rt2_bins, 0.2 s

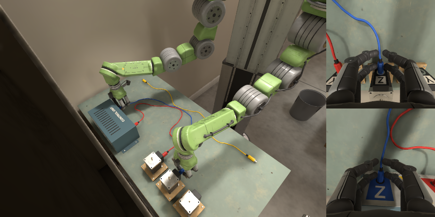R 483 -486 54, 0 0 -100, 8 100 0, 6, tips 19 -11 145, 18 11 144, -18 16 145, -18 -15 145. L 587 11 54, 0 0 -100, 25 97 0, 7, tips 19 11 145, 18 -12 145, -18 -15 145, -18 16 145. Base. Camera 844 163 814, -48 -44 -76, -60 79 -8

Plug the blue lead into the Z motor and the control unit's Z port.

0 125 126 139 127 127 126 125 127 119 127 128 137 128 128 135 128 128 120 128 124 130 140 128 126 131 126 128 138 127 128 120 128 128 121 128 128 136 128 128 128 128
